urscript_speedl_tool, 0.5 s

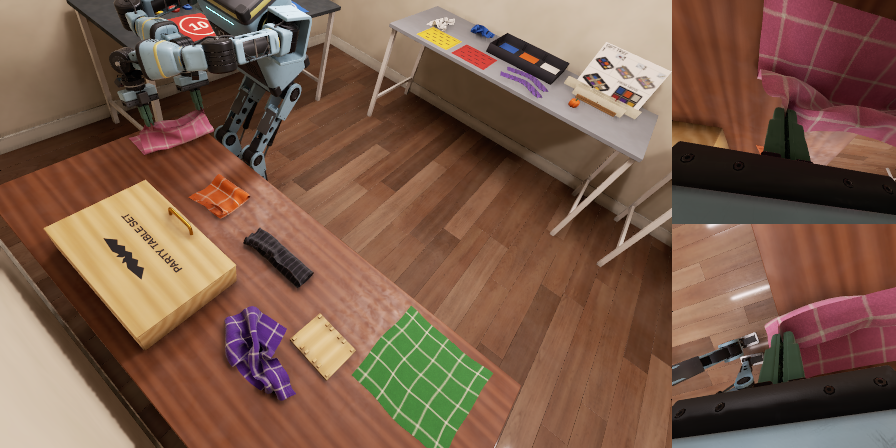R -374 891 1241, 23 94 -24, -70 0 -71, 2. L -513 888 1097, 24 94 -24, 70 0 71, 2. Base. Camera 1005, 15 76 63, 98 -19 0

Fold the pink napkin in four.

speedl(in_tool([0.000, 0.000, 0.000, 0.00, 0.00, 0.00]), a=5) # right
rq_move(253) # right
speedl(in_tool([0.000, 0.000, 0.000, 0.00, 0.00, 0.00]), a=5) # left
rq_move(255) # left
set_base([-0.002, -0.028, -0.003])
